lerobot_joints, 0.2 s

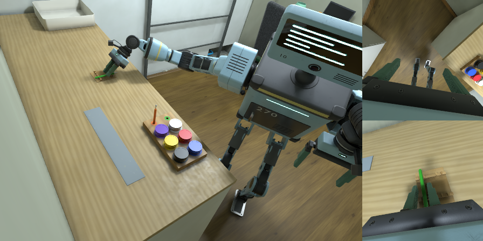R joints -13 49 82 72 80 -68 -36, 196 -867 34, 63 -32 -71, -45 -89 0, 24. L joints 138 25 -70 91 -74 116 -107, 486 112 282, 0 0 -100, 0 -100 0, 110. Torso joints 324. Base. Camera 1032 -152 791, -68 -21 -70, -44 89 16
{"right_j1.pos": -13.3, "right_j2.pos": 49.4, "right_j3.pos": 81.7, "right_j4.pos": 71.8, "right_j5.pos": 80.4, "right_j6.pos": -67.6, "right_j7.pos": -36.1, "right_grip.pos": 21, "left_j1.pos": 137.8, "left_j2.pos": 24.6, "left_j3.pos": -69.6, "left_j4.pos": 91.2, "left_j5.pos": -73.9, "left_j6.pos": 115.6, "left_j7.pos": -107.1, "left_grip.pos": 100, "t1.pos": 323.8, "forward.pos": 0.0, "left.pos": 0.0, "turn_left.pos": 0.0}

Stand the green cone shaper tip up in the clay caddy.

{"right_j1.pos": -12.5, "right_j2.pos": 49.0, "right_j3.pos": 80.6, "right_j4.pos": 71.3, "right_j5.pos": 80.3, "right_j6.pos": -66.7, "right_j7.pos": -37.0, "right_grip.pos": 21, "left_j1.pos": 137.8, "left_j2.pos": 24.6, "left_j3.pos": -69.6, "left_j4.pos": 91.2, "left_j5.pos": -73.9, "left_j6.pos": 115.6, "left_j7.pos": -107.1, "left_grip.pos": 100, "t1.pos": 323.8, "forward.pos": 0.0, "left.pos": -0.1, "turn_left.pos": 0.0}
